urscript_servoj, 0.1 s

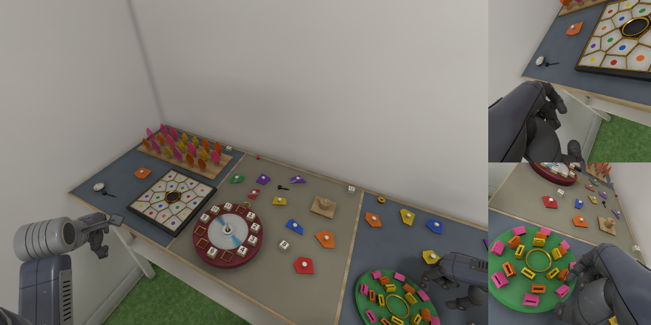R joints 97 57 -78 92 92 -89 -59, 357 -401 850, -11 9 -99, 61 79 1, 19, tips 15 23 124, 15 71 125, 6 43 74, -10 41 66, -21 39 60. L joints 101 18 -67 114 16 -83 5, 384 413 839, 0 0 -100, -86 -50 0, 25, tips 16 -19 106, 16 -75 107, 6 -44 74, -10 -40 66, -21 -39 60. Torso joints 541. Base. Camera 115 -14 1412, 74 12 -66, 14 -99 -2
servoj([1.6901, 0.9884, -1.3651, 1.5978, 1.6054, -1.5590, -1.0258]) # right
rq_move(204) # right
set_thumb([0.015, 0.023, 0.124]) # right
set_index([0.015, 0.071, 0.125]) # right
set_middle([0.006, 0.043, 0.074]) # right
set_ring([-0.010, 0.041, 0.066]) # right
set_little([-0.021, 0.039, 0.060]) # right
servoj([1.7553, 0.3080, -1.1746, 1.9880, 0.2854, -1.4521, 0.0912]) # left
rq_move(188) # left
set_thumb([0.016, -0.019, 0.106]) # left
set_index([0.016, -0.075, 0.107]) # left
set_middle([0.006, -0.044, 0.074]) # left
set_ring([-0.010, -0.040, 0.066]) # left
set_little([-0.021, -0.039, 0.060]) # left
set_torso([0.541])
set_base([0.000, 0.000, 0.0000])

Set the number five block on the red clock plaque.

servoj([1.7366, 1.0301, -1.3337, 1.4544, 1.6460, -1.6214, -1.1551]) # right
set_index([0.015, 0.070, 0.125]) # right
set_little([-0.021, 0.039, 0.059]) # right
servoj([1.7567, 0.3059, -1.1758, 1.9858, 0.2838, -1.4495, 0.0896]) # left
rq_move(187) # left
set_thumb([0.016, -0.018, 0.107]) # left
set_middle([0.006, -0.044, 0.075]) # left
set_ring([-0.010, -0.040, 0.067]) # left
set_base([0.000, 0.000, -0.0002])
